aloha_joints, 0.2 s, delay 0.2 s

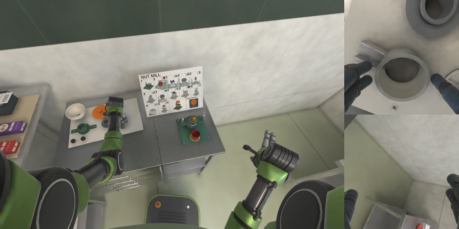R joints 29 -21 141 0 -108 0, 388 -391 247, 69 -38 -62, 55 -30 78, 126, tips 0 -75 146, 12 74 147, -12 74 147. L joints 14 21 66 -23 -53 -142, 626 391 47, 0 0 -100, 73 69 0, 86, tips 0 52 146, 12 -51 147, -12 -51 147. Torso joints 825. Base. Camera 103 5 918, 54 4 -84, 7 -100 0
[0.243, 0.360, 1.149, -0.406, -0.917, -2.477, 0.68, 0.000, 0.052, 0.146, 0.012, -0.051, 0.147, -0.012, -0.051, 0.147, 0.511, -0.359, 2.455, 0.001, -1.893, -0.008, 1.00, 0.000, -0.075, 0.146, 0.012, 0.074, 0.147, -0.012, 0.074, 0.147, 0.825, 0.000, 0.000, 0.000]

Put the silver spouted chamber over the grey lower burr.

[0.243, 0.361, 1.149, -0.406, -0.916, -2.477, 0.59, 0.000, 0.046, 0.146, 0.012, -0.044, 0.147, -0.012, -0.043, 0.147, 0.510, -0.359, 2.455, 0.001, -1.893, -0.008, 1.00, 0.000, -0.075, 0.146, 0.012, 0.074, 0.147, -0.012, 0.074, 0.147, 0.825, 0.000, 0.000, 0.000]
